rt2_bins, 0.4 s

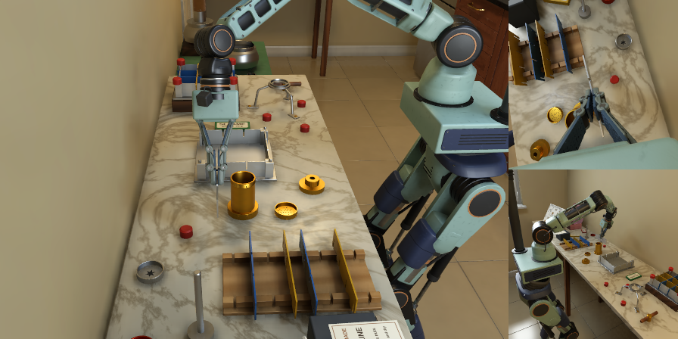R 623 261 133, 0 38 -93, 100 0 1, 2. Base. Camera 611 1157 704, -6 -85 -53, -100 7 1

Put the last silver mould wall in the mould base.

0 140 56 128 128 128 128 255 128 128 128
